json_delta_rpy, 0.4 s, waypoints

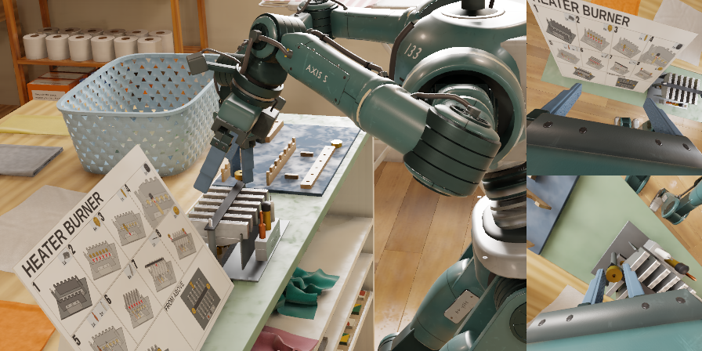R 453 -91 112, 0 1 -100, -71 70 1, 32. L 386 336 313, 47 -3 -88, -7 -100 -1, 110. Base. Camera 88 1441 792, 19 -90 -40, -98 -18 -5

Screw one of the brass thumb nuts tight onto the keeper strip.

{"right": {"position": {"x": 0.5, "y": 0.2, "z": -0.1}, "rotation": {"roll": -0.1, "pitch": 0.0, "yaw": -6.7}, "grip": 0.00}, "left": {"position": {"x": -0.1, "y": -0.1, "z": -0.1}}}
